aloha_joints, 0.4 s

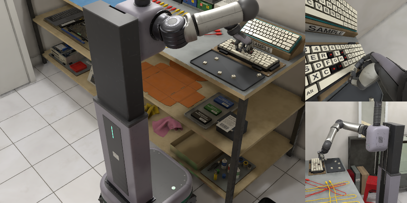R joints 106 33 51 101 -110 -84 136, 512 -170 48, 0 0 -100, 41 -91 0, 6, tips 14 26 91, 15 51 92, 5 38 53, -8 36 47. Torso joints 800. Base. Camera -784 -1043 976, 50 60 -62, 75 -66 -4
[1.855, 0.569, 0.887, 1.762, -1.916, -1.458, 2.378, 0.07, 0.014, 0.026, 0.091, 0.015, 0.051, 0.092, 0.005, 0.038, 0.053, -0.008, 0.036, 0.047, 0.800, 0.000, 0.000, 0.000]

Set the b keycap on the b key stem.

[1.714, 0.376, 0.999, 1.364, -1.675, -1.643, 2.581, 0.00, 0.015, 0.032, 0.088, 0.016, 0.044, 0.089, 0.005, 0.038, 0.053, -0.008, 0.036, 0.047, 0.801, 0.000, 0.000, 0.000]
